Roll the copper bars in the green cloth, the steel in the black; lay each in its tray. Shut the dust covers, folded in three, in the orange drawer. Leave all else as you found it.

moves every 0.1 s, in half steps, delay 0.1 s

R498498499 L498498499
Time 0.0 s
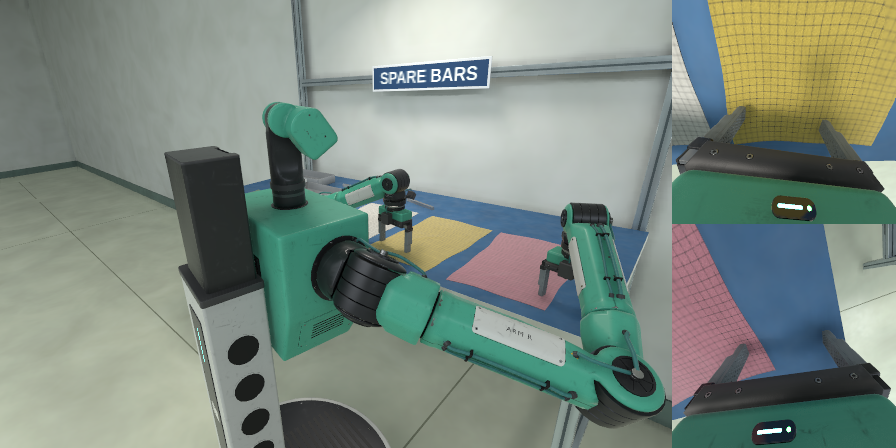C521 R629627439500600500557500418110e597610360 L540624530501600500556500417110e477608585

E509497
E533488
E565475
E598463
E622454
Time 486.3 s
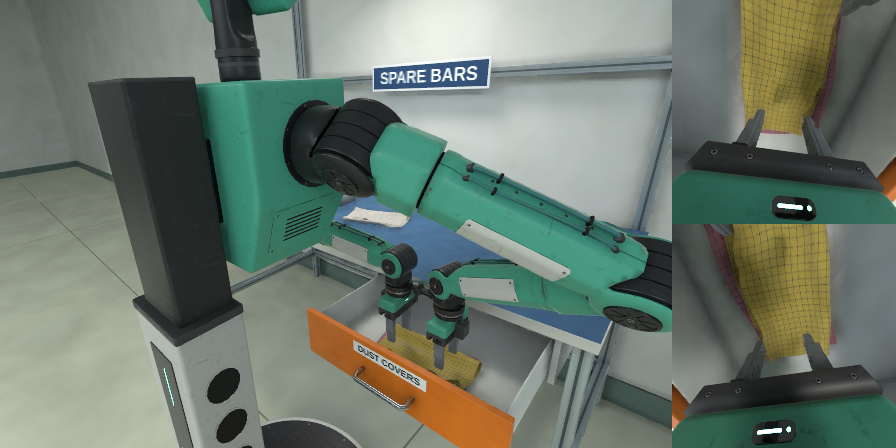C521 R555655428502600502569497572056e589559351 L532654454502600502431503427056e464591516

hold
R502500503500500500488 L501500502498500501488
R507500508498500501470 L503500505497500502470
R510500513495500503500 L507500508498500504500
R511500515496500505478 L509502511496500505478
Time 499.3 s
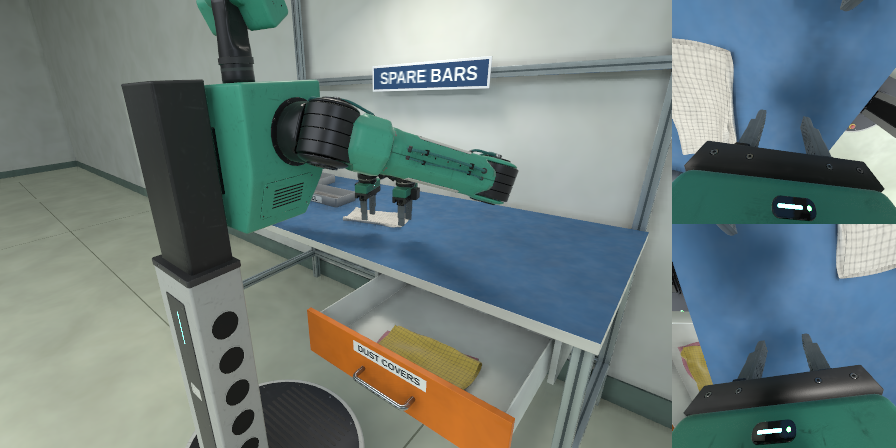C521 R550611548501600502552498586052e581552460 L521611568502600502449502414052e433560599

R487506577502496499500 L481508571502496499500e465486520
R485506578502496499500 L481508571502494499500
R484506576502496499500 L481506571
R486508575502496499500 L481506571500496500500
R488508574502494499500 L481508571500494500500
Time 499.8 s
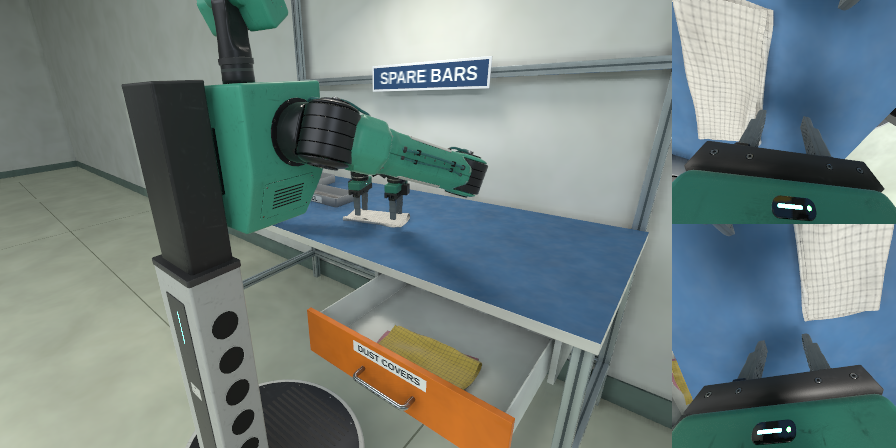C521 R546613570501600502548497588052e571553479 L516613589502600502452503412052e423557604

R487508573 L482510568
R488514567502496499500 L484514560502496499500
R493524555 L490522550
R498532533e466504533 L497528532
R504532514 L503530512
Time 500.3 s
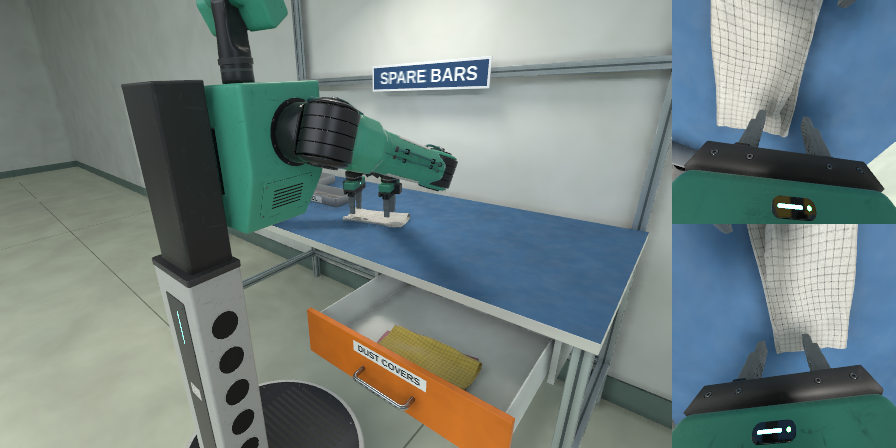C521 R543619587502600502545497589052e559553494 L512619604502600503455503411052e418557605

R505518501 L503518501
hold
hold
hold
hold
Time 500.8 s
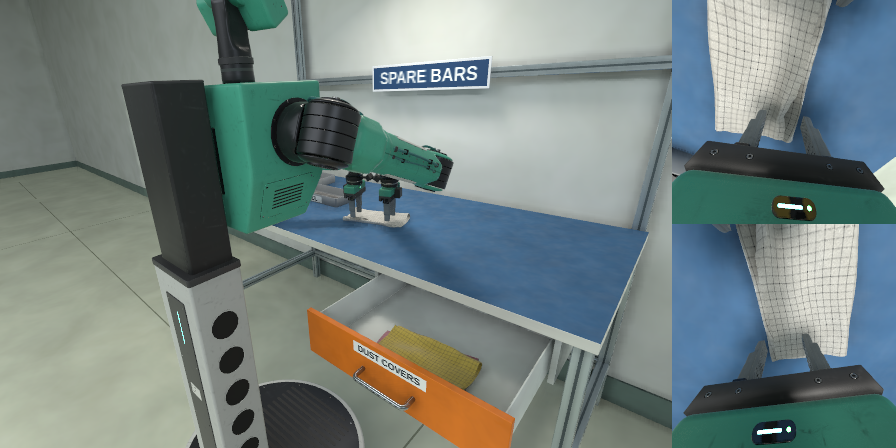C521 R543622588502600503545497589052e558554494 L512621605502600503455504411052e419558604

hold
L502498496
R501498495
L502496496
R501498497
hold
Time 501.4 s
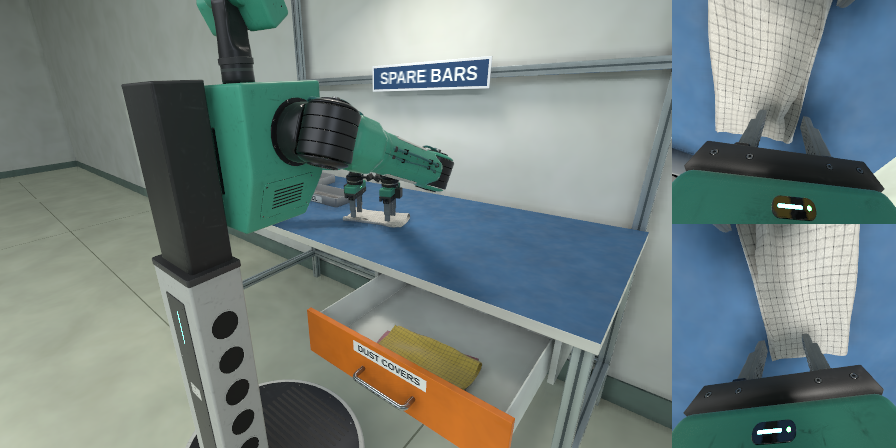C521 R544622587502600503545497589052e559554494 L513621604502600503455504411052e419558604

hold
R498502497 L497504499501498502500
R497508495500498500500 L497510499
R497512495 L499512498
R498512497 L499512498
R498512497 L499512498
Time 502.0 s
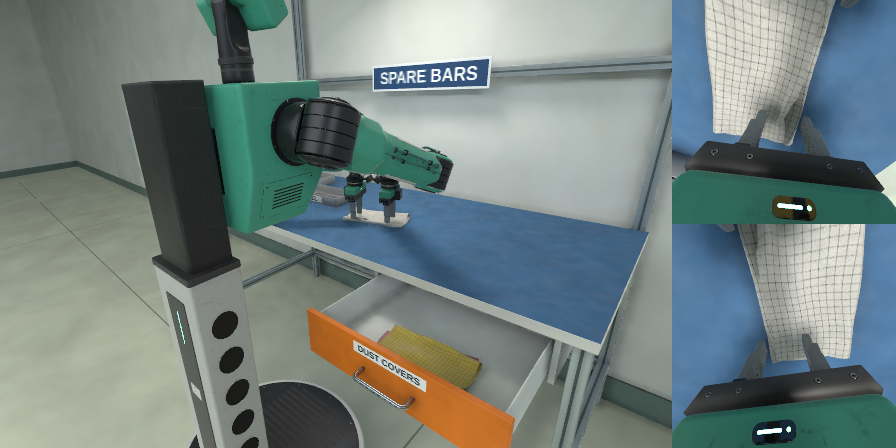C521 R543624587502600503544497590052e558555494 L513624605501600503456503410052e420559604

R499512498 L499512498
R499512498 L501512497
R501510497 L501510497
R501504497 L498506497
hold
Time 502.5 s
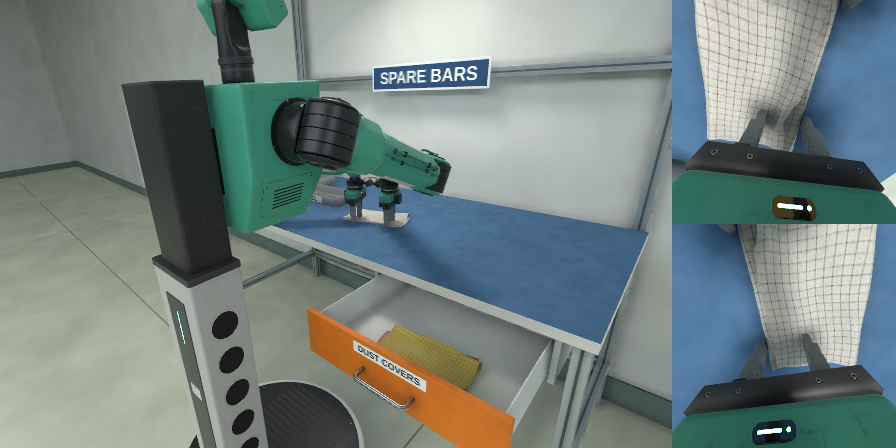C521 R543628587502600503544497590052e557557494 L513627605501600503456503410052e420561603

R498498497
hold
hold
R501502497 L502500499
R501504497 L502504499
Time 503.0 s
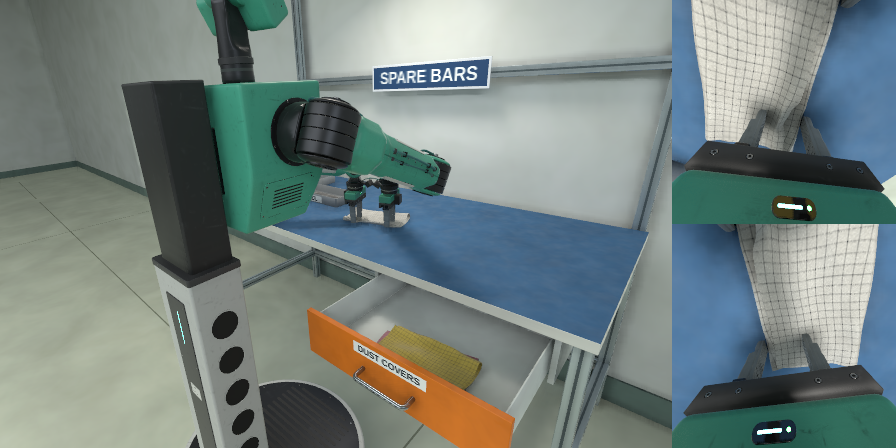C521 R543628587502600503544497589052e557557494 L513628605501600503456503410052e420561603

R499504498 L499506498
R499506498 L498506497
hold
L499508498
hold
R499506498
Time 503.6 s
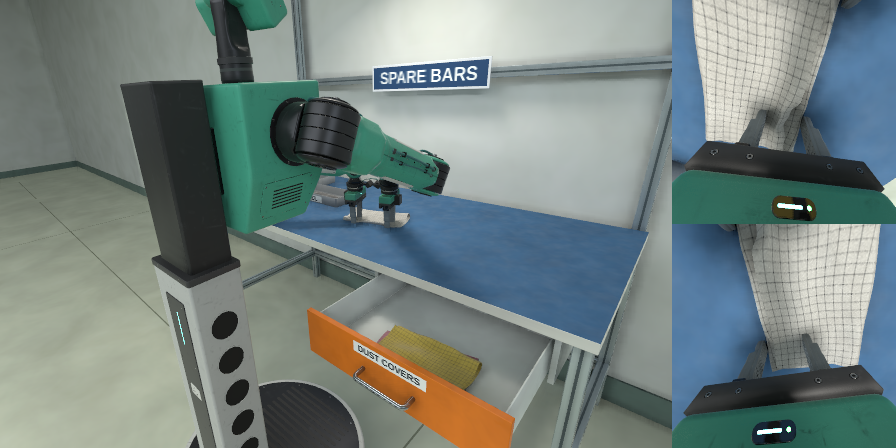C521 R543628587502600503545497589052e556557494 L513628605502600504456504410052e420561603

R500506500 L500506500
R501506502501500502495 L501506502498500501495
R502506503 L501506502
R502506503500500500495 L501506502498500501495
R502504503 L502506503
R503504501502500499496 L501506502498500501496
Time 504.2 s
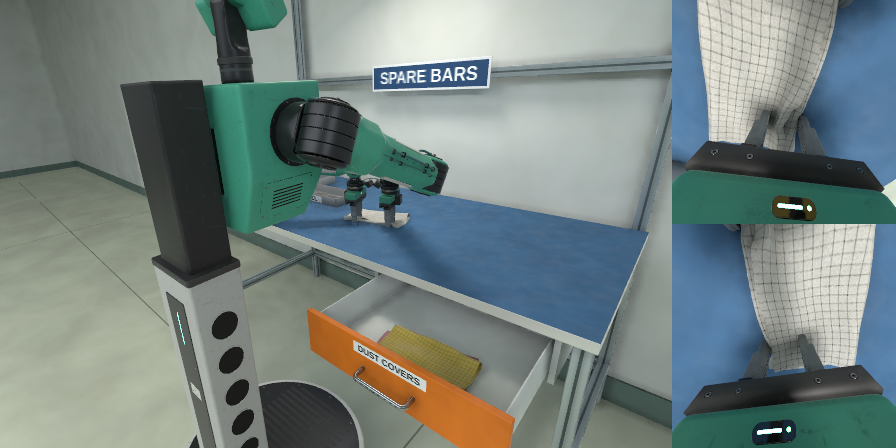C521 R544628588502600503545497589042e555557495 L513628606502600504456504410042e420561603

R504506502 L501506502
R503504501500500500496 L501506502499500503495
R501504502 L502506503
R501506502498500501495 L502506503500500500496
R504506502 L500506504
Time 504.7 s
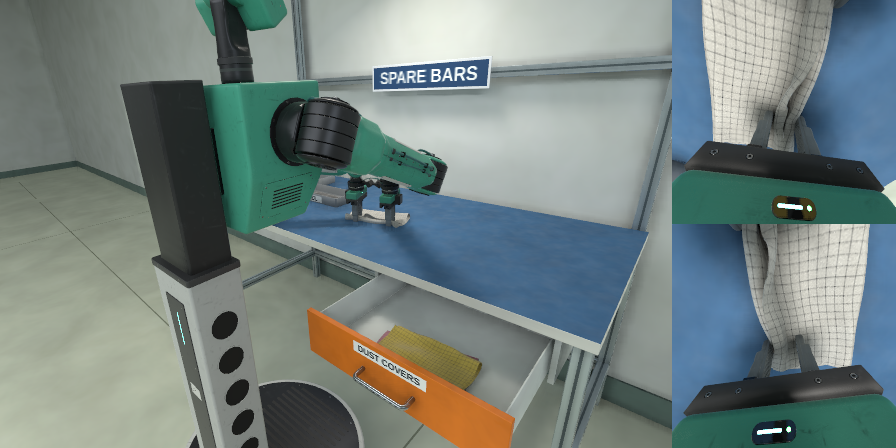C521 R544628589502600504545496589029e555557496 L514628607501600504456504410029e421561602

R503506501500500500496 L499506503498500501495
R504504502 L500506504
R503506501498500501495 L500506504500500500496
R502506503 L500506504
R501506502500500500495 L499506503500500500495
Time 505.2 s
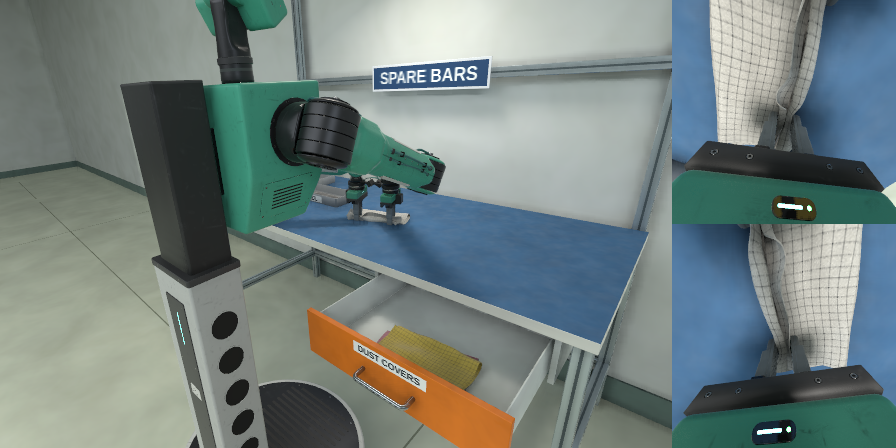C521 R545628591502600503545496589020e553557497 L515628608502600504455504411020e422560602

R503504501 L502506503
R503506501500500500495 L502506503499500503494
R504506502 L500506504
R504506502500500500495 L500508504500500500497
hold
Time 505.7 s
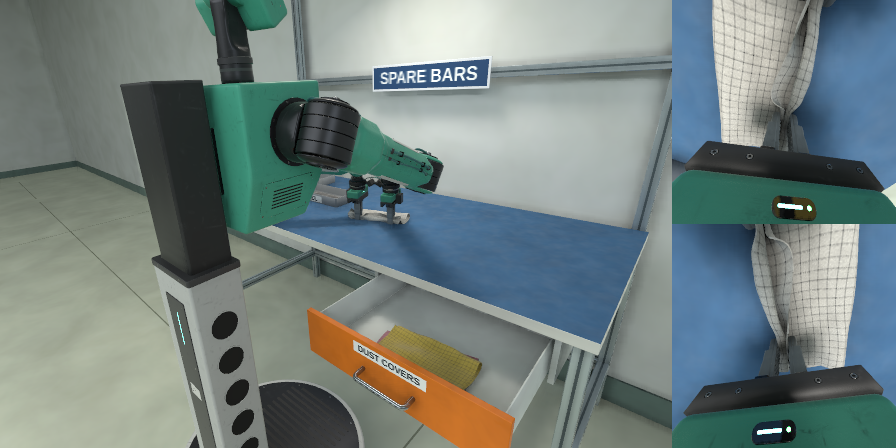C521 R545628592502600504545496589011e553556498 L515628609501600503455504411009e423560602

R503504498500500500495 L498506501500498500495
R503506498500500500495 L497506499501498502495
hold
R502506496
L497508499
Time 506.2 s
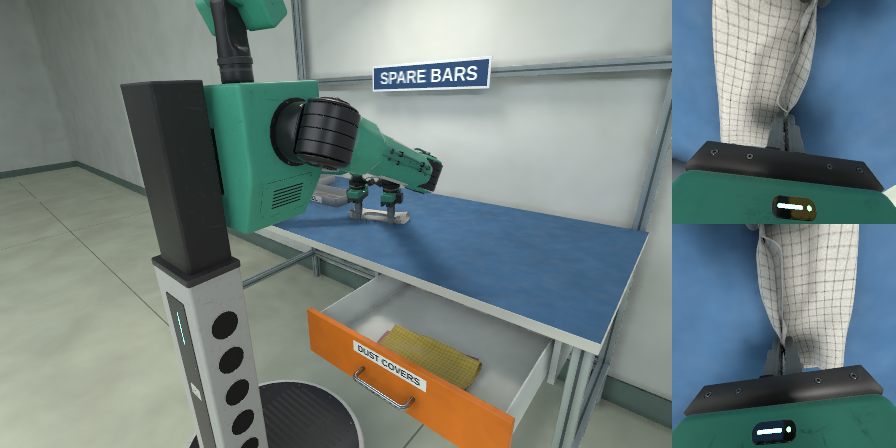C521 R545628592501600504545496589005e553556498 L516628609502600504456504410004e423560602

R502504496499500498490 L497508499498500501490
hold
R502506496 L497506499
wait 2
R503496498 L498498501
R504486500 L499486503
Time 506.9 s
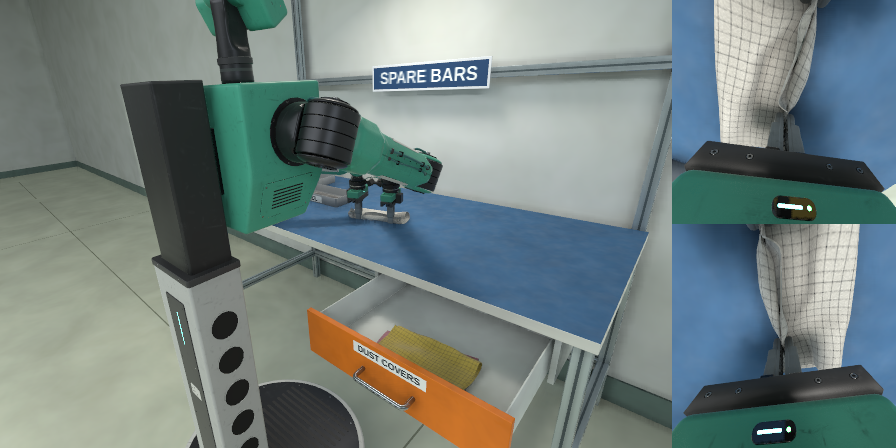C521 R545628592502600503545496589004e553556498 L516627610502600503455503411003e423560602

R505472501 L500474504
R505462501497500499500 L500462504502500499500
R505456504 L501456506
R504456507 L503456510500500500500
R508456509 L506458510498500501500
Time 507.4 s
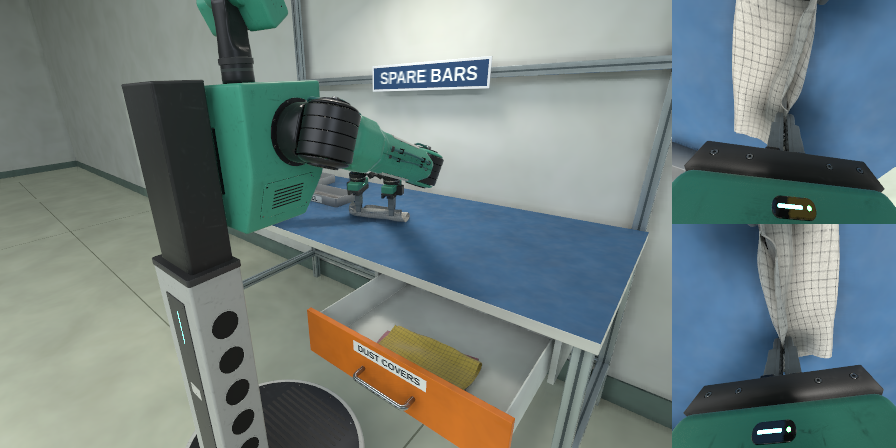C521 R547618594502600502545497589004e553552500 L516618612502600503455504411003e423556604

R509458511498500501500 L507458512
R506458510 L506456510499500503500
R504456507499500503500 L504458507498500504500
R503458501 L502458503
R501460495498500501500 L501462497
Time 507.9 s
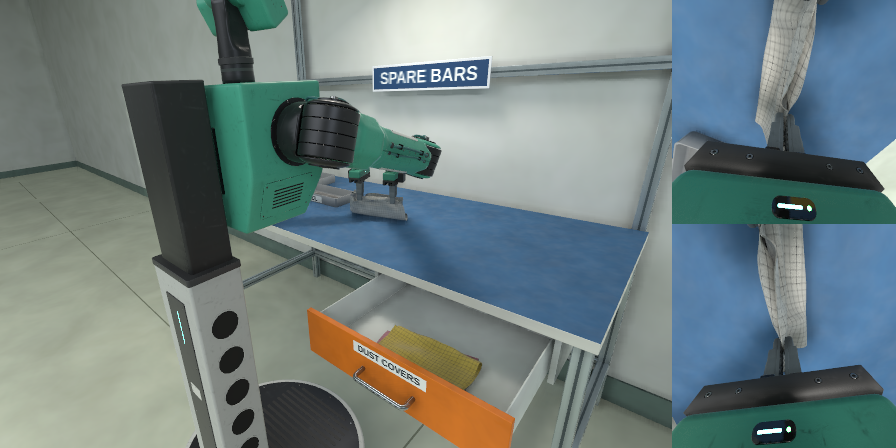C521 R548607597500600501545499589004e553546503 L518607615501600501455501411003e425551605

R499468494 L497468495499500503500
R499476494 L497474495
R500486496
R500494496 L500496496
hold
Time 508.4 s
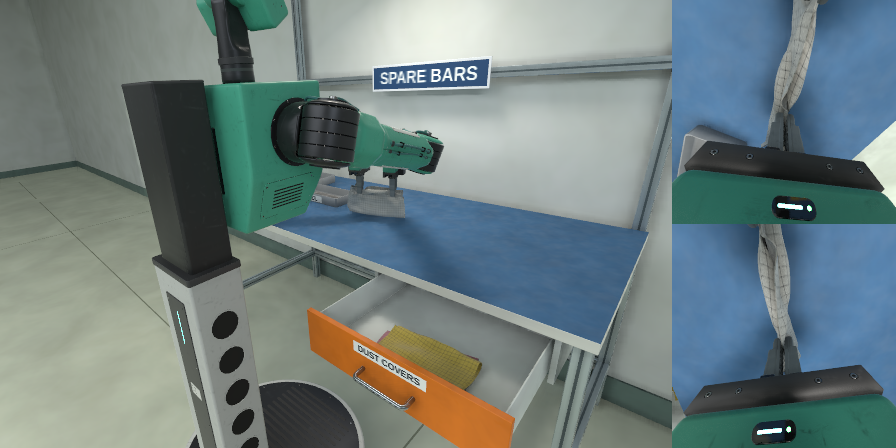C521 R548602597500600500545500589004e554544503 L518602614499600501455500411003e425549606

hold
hold
hold
hold
L496498498
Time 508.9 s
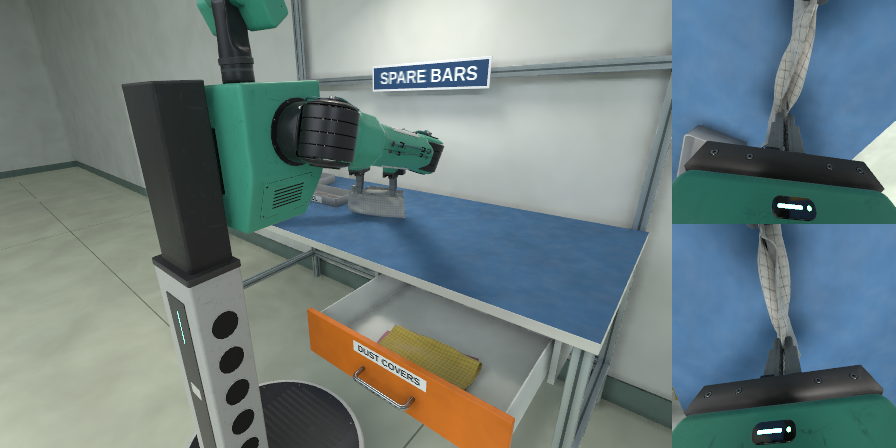C521 R548602597500600500545500589004e554544503 L518602614499600501455500411003e425549606

hold
hold
hold
hold
hold
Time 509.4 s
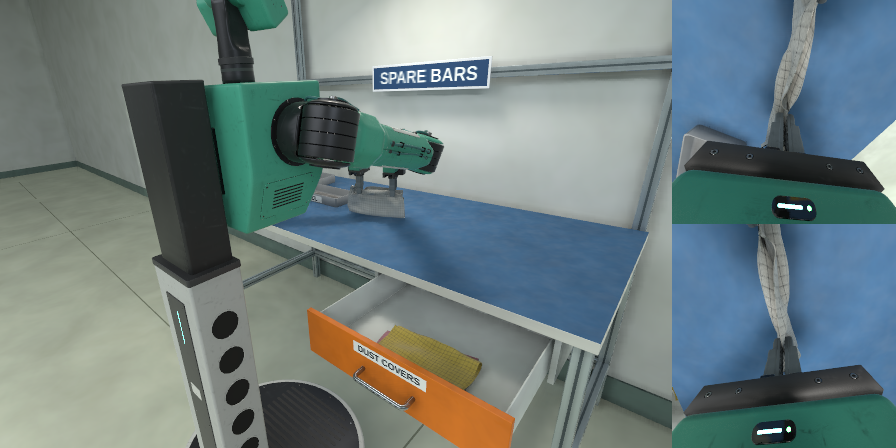C521 R548602597500600500545500589004e554544503 L517602614500600501455500411003e425549606

hold
R502498480e512496493 L502498483
R502498464500502500500 L504498467500502500500
R504496451501504502500 L507498457500504500500
R505498444499504503500 L508498449500504500500e514500496
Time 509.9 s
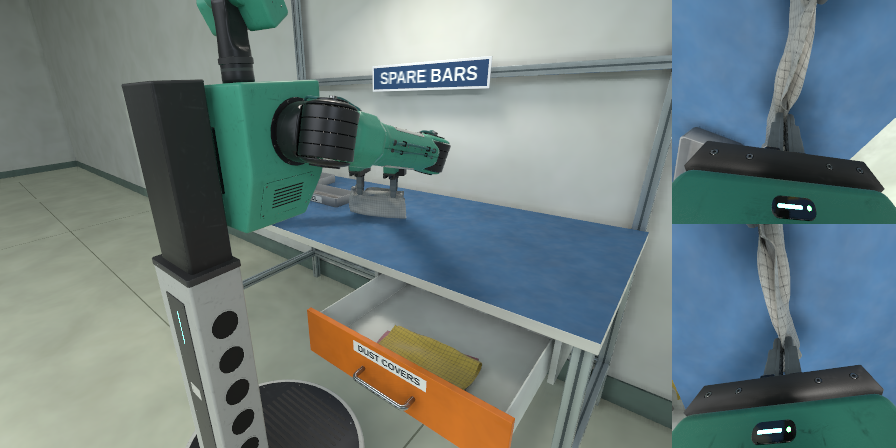C521 R548602591500600500546500589004e560544497 L518602609500600501454500411003e426550606

R505498437498504501500 L508498442500504500500
R502498432498504501500 L509496439500506500500
R502498432500504500500 L508498438498506501500
R504498431500506500500 L508498438498506501500
R504498431499506503500 L508498438500506500500
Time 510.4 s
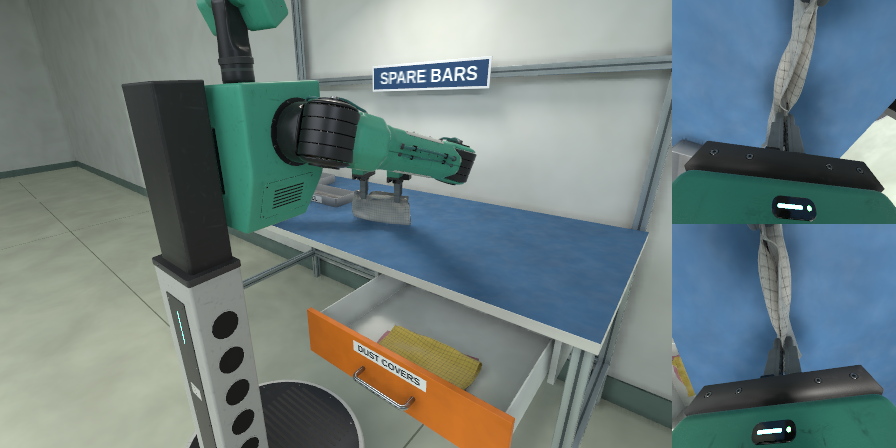C521 R550602573500600500550500586004e571548482 L521602592500600500449500414003e429552604

R504498431499506503500 L508498438500504500500
R504498431 L508498438500504500500
R504498431500504500500 L510498437500506500500
R503500433500506500500 L508498438500506500500
R503500433498506501500e521498449 L506498439500506500500
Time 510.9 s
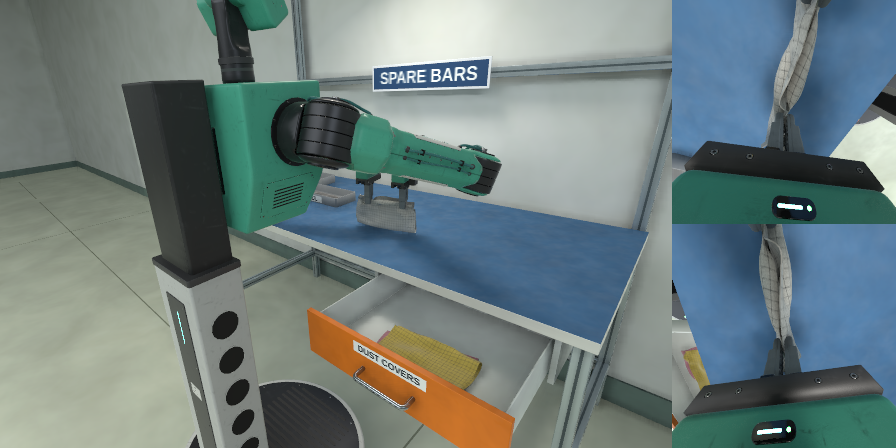C521 R552602555500600501554499584004e579551465 L524602575500600500445500416003e435554601

R503498433497506499500 L506498439
R505498432 L508498438498506501500
R503498433500504500500 L509498439498506501500
R504498435500506500500 L507496440500506500500
R503498433498506501500 L506498439499506498500
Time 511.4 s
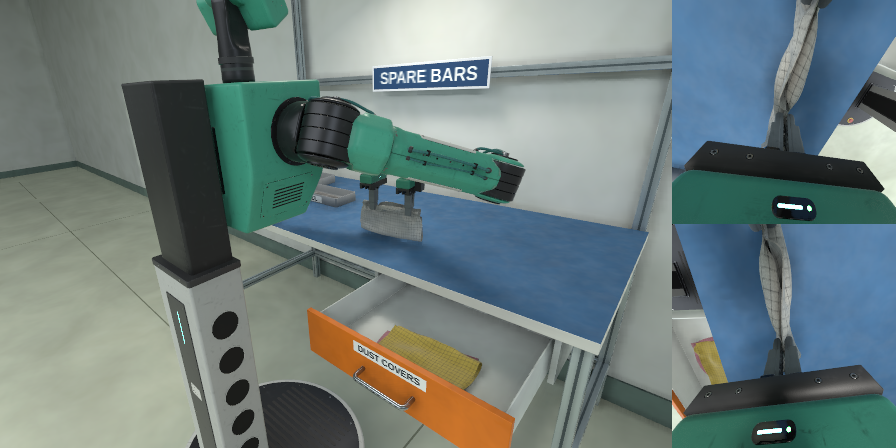C521 R553602537500600501558499581004e585550448 L527602559499600500441500419003e443557596

R503498433498506501500 L506498439499506498500
R503498433500506500500 L507498440500504500500
R503498433500506500500 L506498439500506500500e536500479
R504498435498504501500 L506498439500506500500
R502498436498506501500 L507498440500506500500
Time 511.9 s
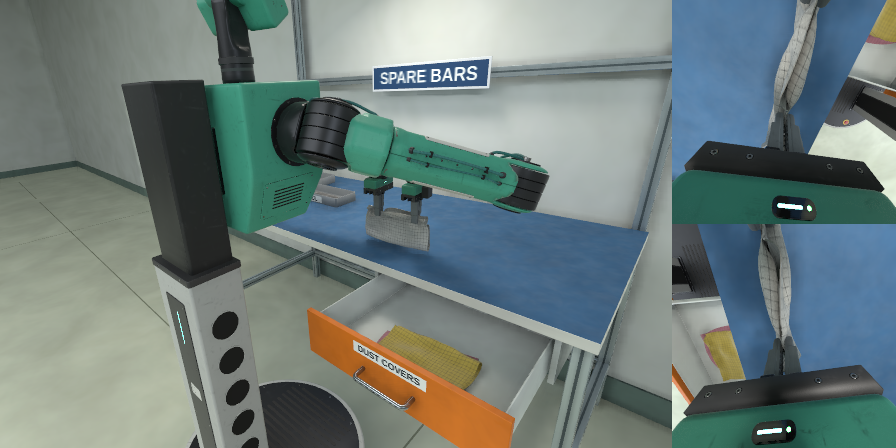C521 R555602518500600500562500578004e587549431 L530601542500600500437500422003e452558591

R501498435500506500500 L507498440500506500500
R501498435500504500500 L506498439500504500500
R501498435500506500500 L506498439500504500500
R502498436498506501500 L505498441500506500500
R503498441498504501500 L505498444500506500500
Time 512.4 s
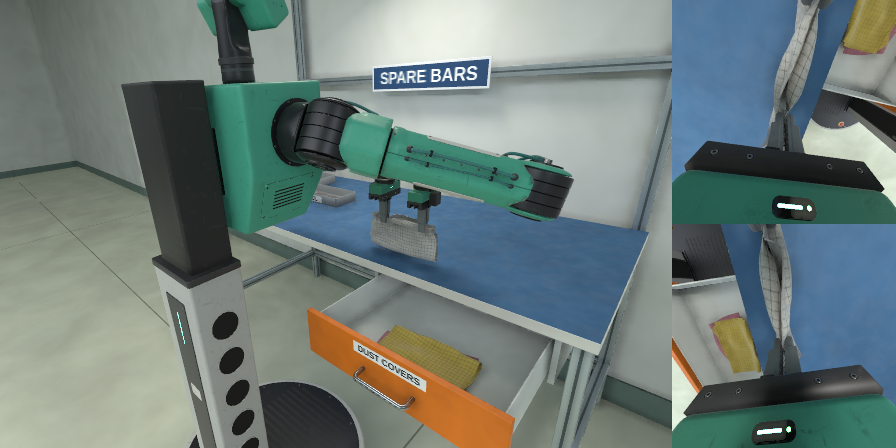C521 R557602500499600500566500575004e587546412 L533601525500600500433500425003e461560582

R501498446500504500500 L505498449500504500500
R501498453499504498500 L503498457499504498500
R501498465499504498500 L500498468499504498500
R499498482 L498498485
hold
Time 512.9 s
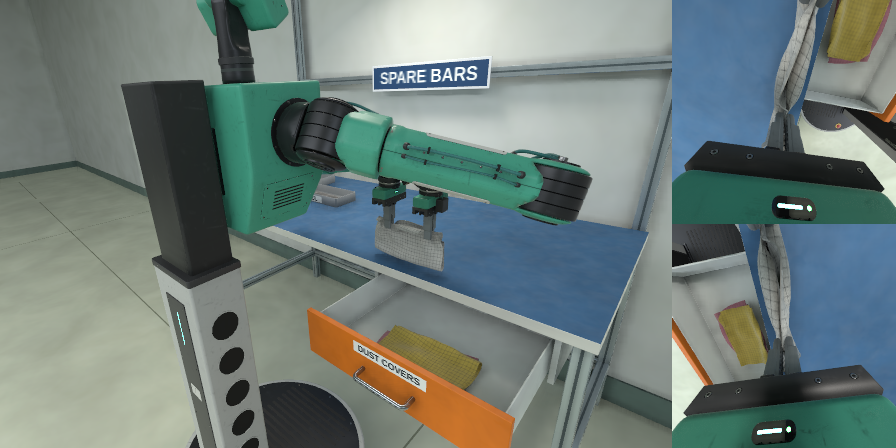C521 R558602489500600500569500573004e585543400 L534601515500600500431500427003e467561577

L498498501
hold
hold
hold
R496498500
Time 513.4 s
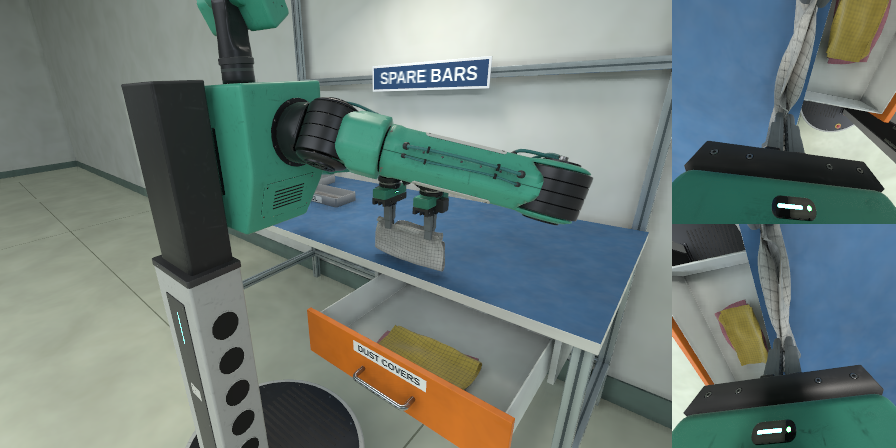C521 R558602489500600500569500573004e585543400 L534601515500600500431500427003e467561577

R495498503 L497498502
hold
hold
hold
hold
B496493500
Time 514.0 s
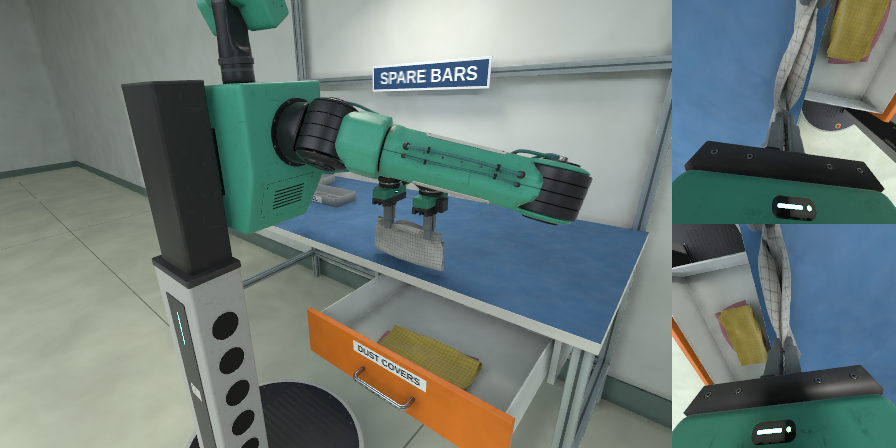C521 R557602490500600500569500573004e585543401 L534601515500600500431500427003e467561577

R497498499 B489482500
B482470500
B476460499
B472453498
B471450498
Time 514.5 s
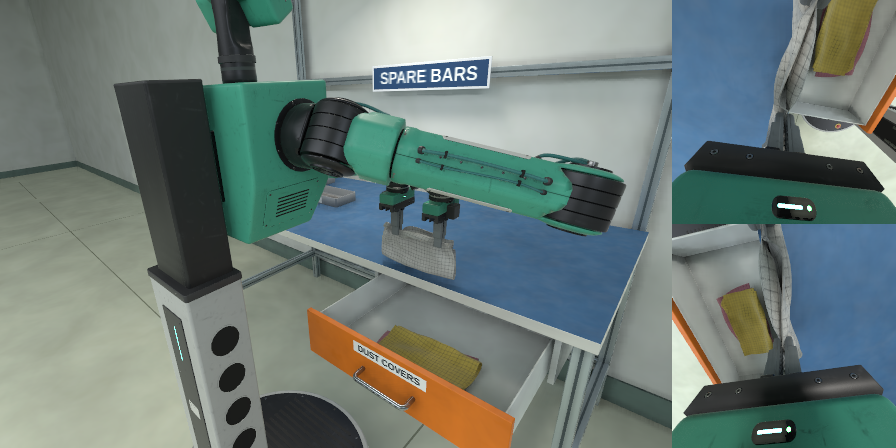C521 R563602469500600500569500573004e591543380 L540601494500600500431500428003e473561557

B472452499
B475457499
L494498506 B480466499
B486476499
B493489499
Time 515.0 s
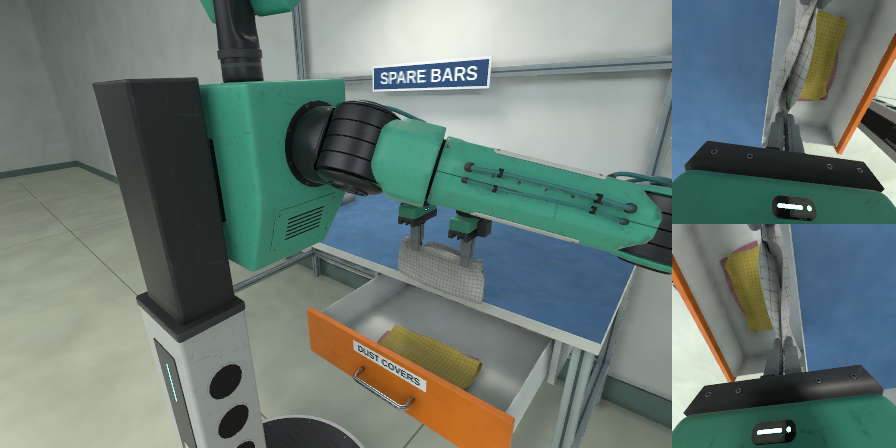C521 R570602445500600500569500572004e597543357 L547601470500600500431500428003e479561534

hold
hold
hold
hold
R500498496
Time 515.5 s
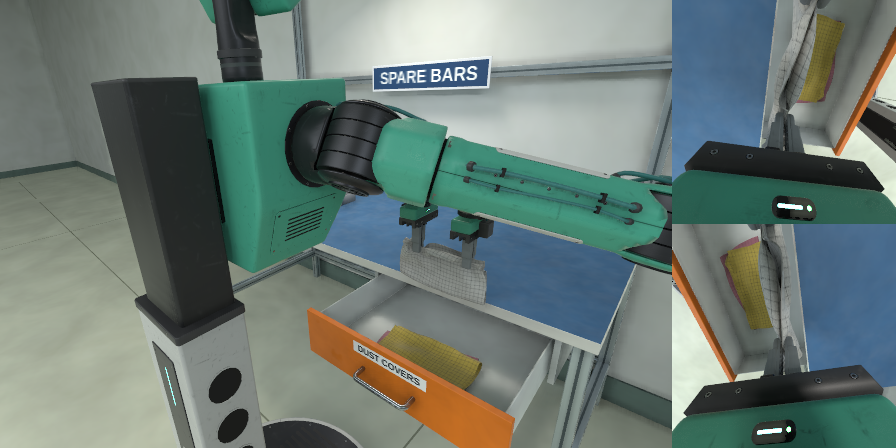C521 R570602445500600500569500572004e597543356 L547601470500600500431500428003e480561533

L497498499
hold
hold
hold
L497498499
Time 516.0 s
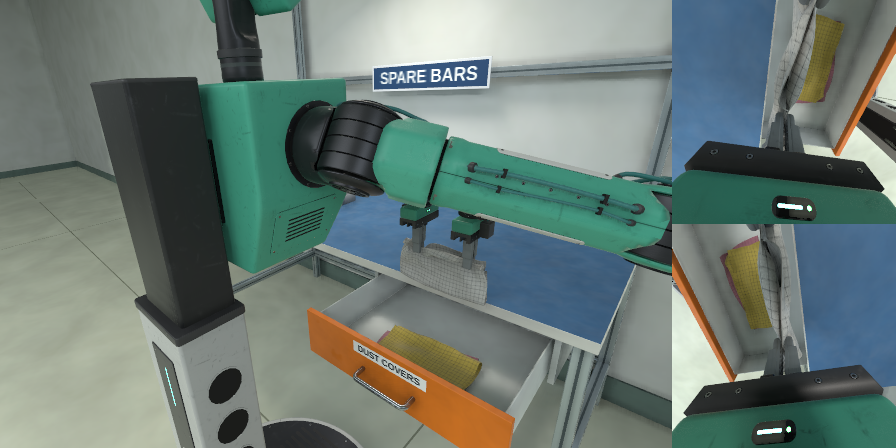C521 R570602445500600500569500572004e597543356 L547601470500600500431500428003e480561533

hold
hold
R496498500
hold
hold
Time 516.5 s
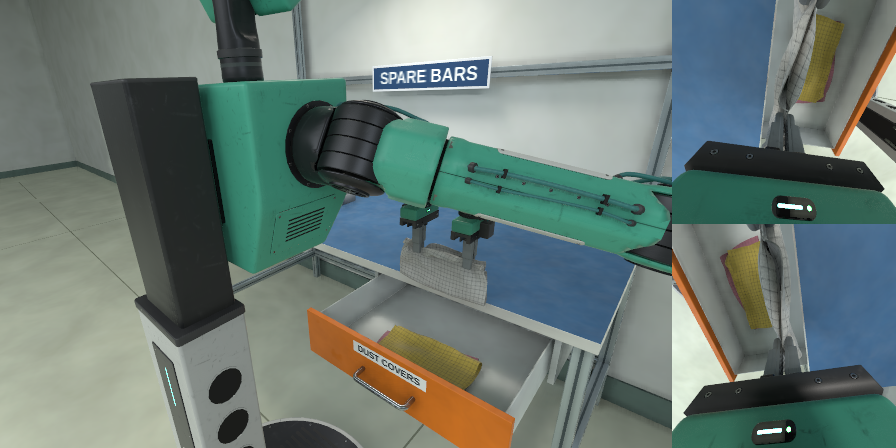C521 R570602445500600500569500572004e597543356 L547601470500600500431500428003e480561533

hold
hold
hold
hold
hold
hold
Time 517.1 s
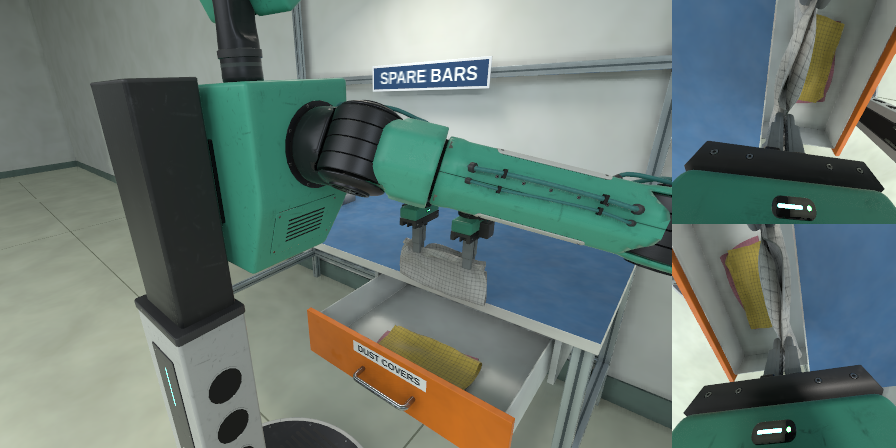C521 R570602445500600500569500572004e597543356 L547601470500600500431500428003e480561533

hold
hold
R497506499 L497506499
R499516498 L497516499
R499522498 L497522499
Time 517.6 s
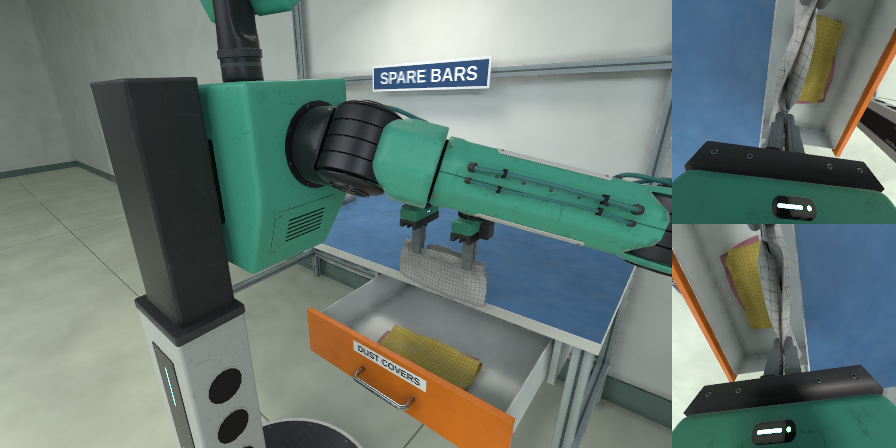C521 R570604445500600500569500572004e597544356 L547603470500600500431500428003e480562533

R497524499 L496526498
R496528498 L496530498
R498532497 L496532498
R498534497 L496532498
R498534497 L496532498
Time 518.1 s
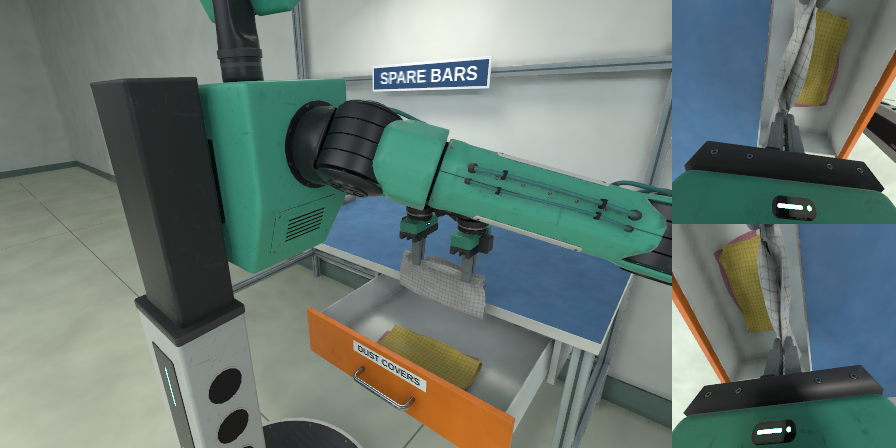C521 R570613444500600500569500572004e596547355 L547612470500600500431500428003e478566531

R496532498 L496534498
R498532497 L496534498
R498532497 L498532497
R496532498 L498532497
R496534498 L496534498
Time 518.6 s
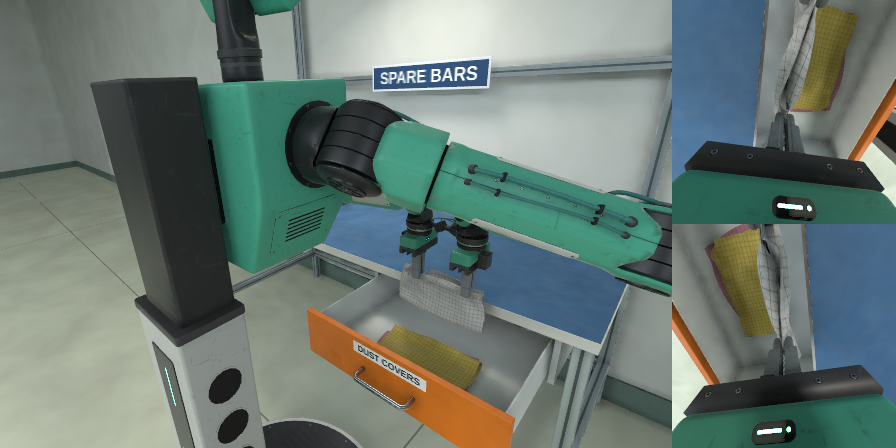C521 R570623443500600500569500572004e595550355 L547622469500600500431500428003e477570529

R497532499 L496532498
R499530498 L497532499
R498532497 L497532499
R498534497 L496532498
R497532499 L497532499
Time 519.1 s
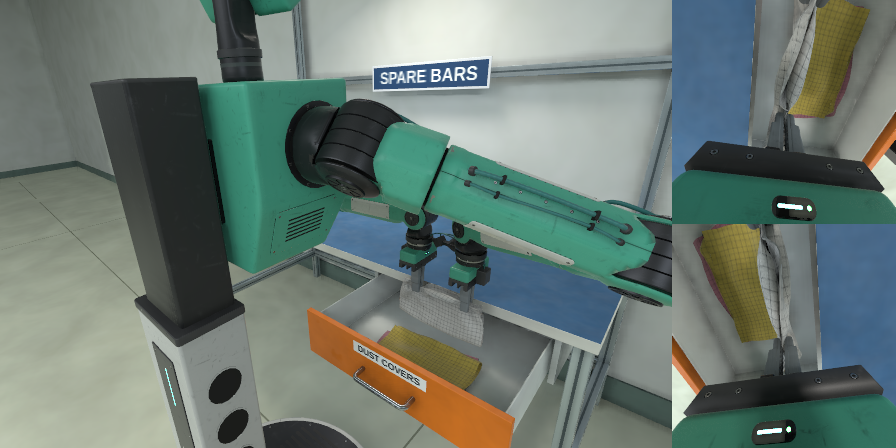C521 R570632443499600500569500572004e594554356 L546632468500600500431500428003e475574527

R497532499 L497534499
R494532497 L494532497
R488530491 L488528491
R485526486 L485526486
R482520481 L480522482
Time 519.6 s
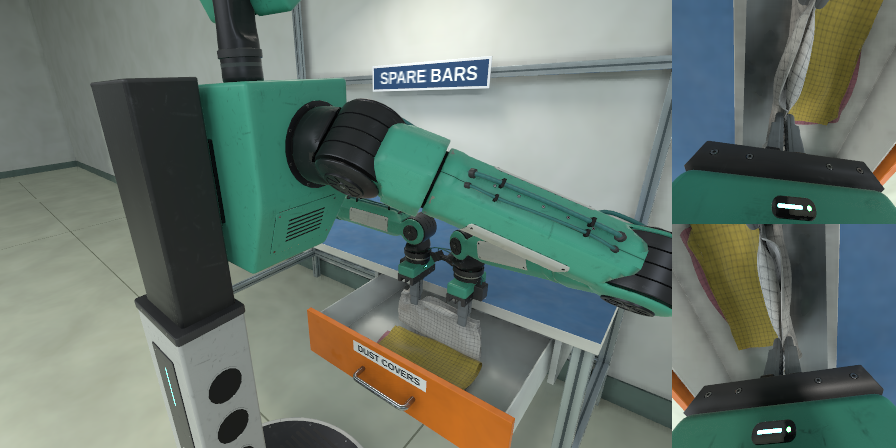C521 R568641441499600500569500572004e592558356 L545641467500600500431500428003e473578525

R479518480 L477518481
R476518479e498500492 L477518481e499508494
R479518480 L478520478
R479518480 L479518480500500500500
R479520480 L477520481
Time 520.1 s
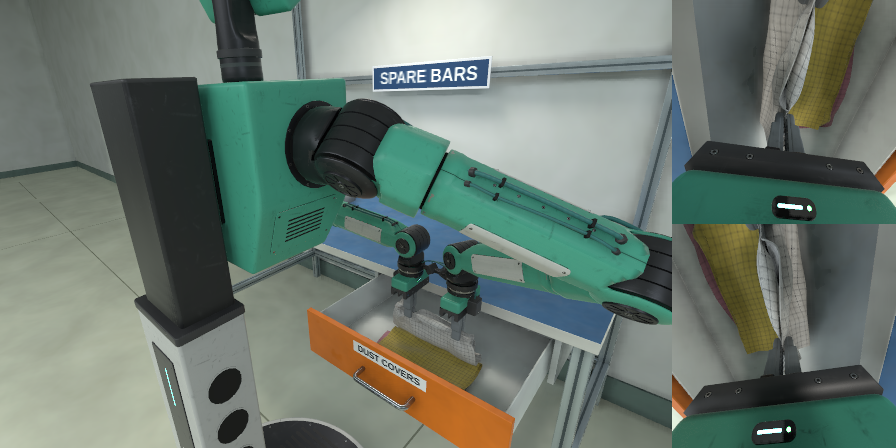C521 R563647436499600500569500572004e591559353 L539646461500600500431500428003e472581523

R479522480 L479520480
R480522482 L480522482
R480522482 L481522483
R483522482 L481522483
R484522484 L482522485
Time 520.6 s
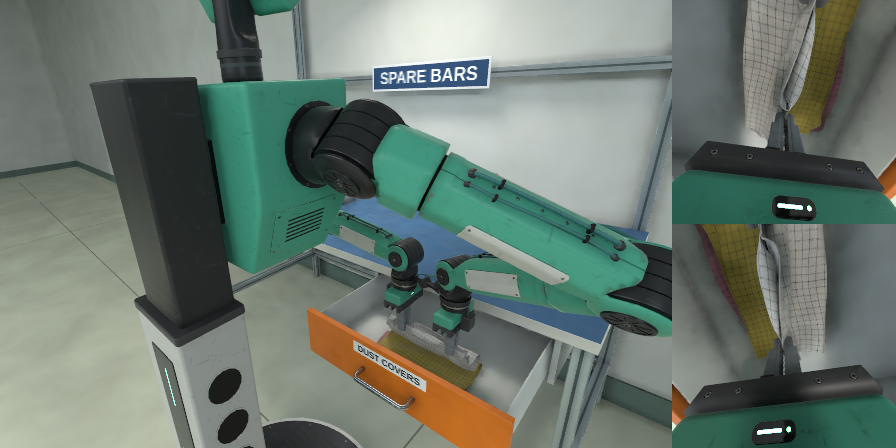C521 R558654430499600500569500572004e589561351 L535653456500600500431500428003e469585520

R485520486 L483522487
R486516488 L487518489
R489512493 L489512490
R494506497
hold
